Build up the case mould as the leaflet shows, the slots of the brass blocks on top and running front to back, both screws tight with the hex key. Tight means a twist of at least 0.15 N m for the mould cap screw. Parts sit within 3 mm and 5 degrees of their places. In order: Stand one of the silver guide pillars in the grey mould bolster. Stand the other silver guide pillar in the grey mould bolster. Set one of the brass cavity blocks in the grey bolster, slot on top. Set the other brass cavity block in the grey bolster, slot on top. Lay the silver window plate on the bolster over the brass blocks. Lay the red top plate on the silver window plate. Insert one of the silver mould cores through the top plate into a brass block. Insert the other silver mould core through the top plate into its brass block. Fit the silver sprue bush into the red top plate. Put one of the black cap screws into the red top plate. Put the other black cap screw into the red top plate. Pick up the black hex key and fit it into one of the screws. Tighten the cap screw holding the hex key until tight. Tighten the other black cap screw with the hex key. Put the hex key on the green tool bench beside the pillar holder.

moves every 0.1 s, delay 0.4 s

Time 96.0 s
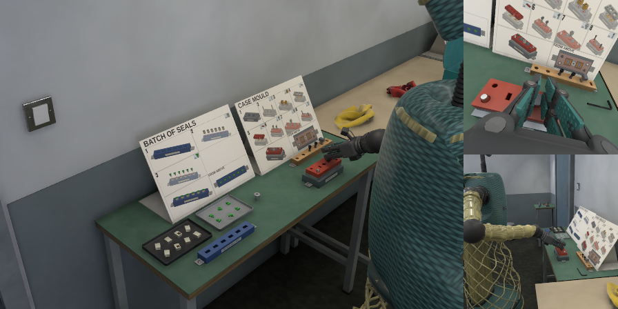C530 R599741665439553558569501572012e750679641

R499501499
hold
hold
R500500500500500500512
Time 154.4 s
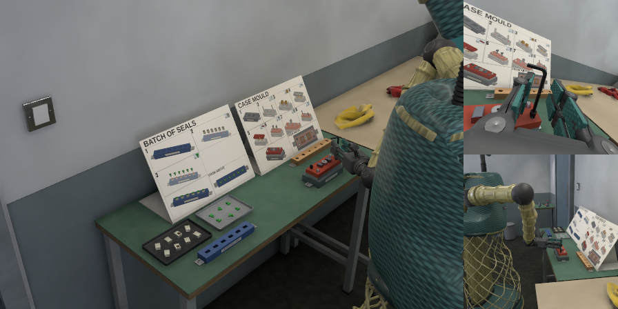C530 R609735665466501594594500534037e685642663

R499483495490485480500e526436488
R499483496489484478500e549446483
R500483496489483478500e566457479
R500483497489483479500e567463476
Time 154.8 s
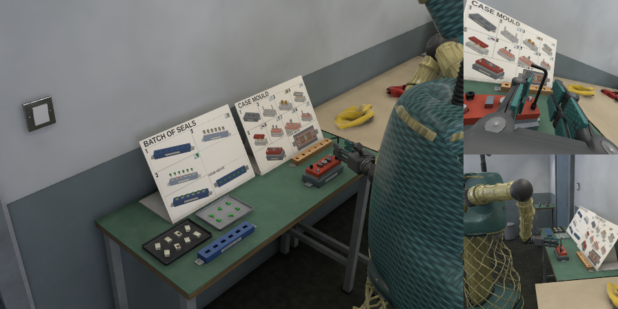C530 R611733660459510591590492542039e687637662

R498485499489483479500e557466474
R496487500489483479500e539463474
R495489501489483480500e508448475
R495490503489484480500
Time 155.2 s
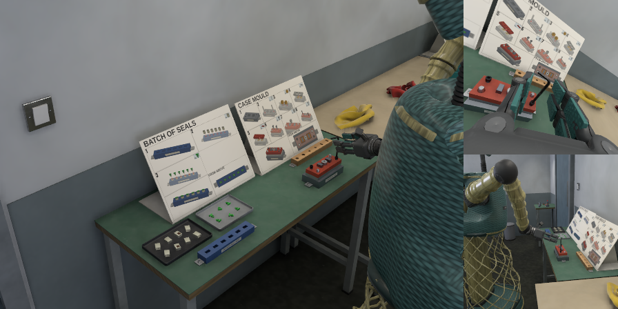C530 R611726658446538576572474564039e705615656

R495492505490485480500
R495493505491485481500e445434469
R496495506492487483500e439444469
R496496507492489485500e431452469
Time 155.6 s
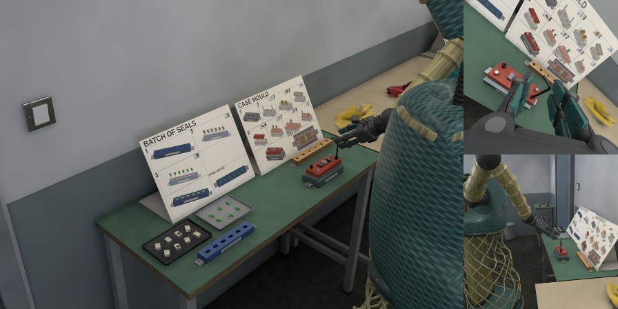C530 R610721657446564554544468584039e719597645

R495497507493490485500
R495498507493489485500
R495499506493489485500
R495498508493489485500
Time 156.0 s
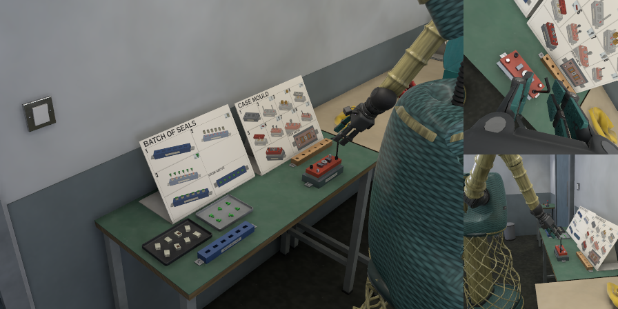C530 R608719660456583534517471594039e699571633

R495499509493488484500e425494470
R495500508492486482500e430504475
R496503508491486481500e431512479
R496510508493488484497
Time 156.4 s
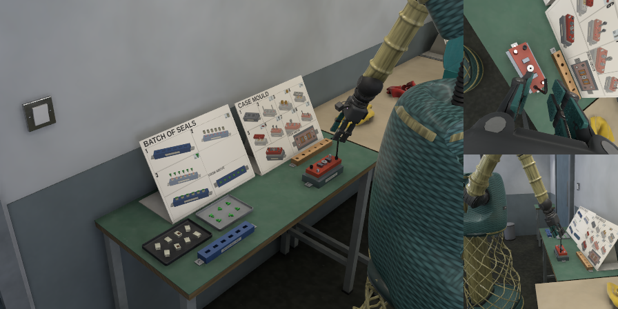C530 R607718663470594518496480598039e667556620

R497519505496493490500
R499523502498497495494
R501522501
R500515500
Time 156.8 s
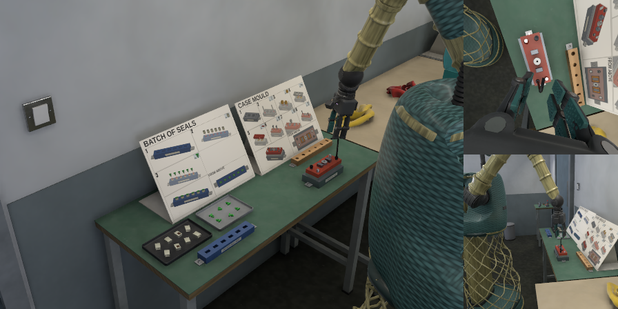C530 R605719666493600502473496596039e636557609

R500507499
hold
hold
hold
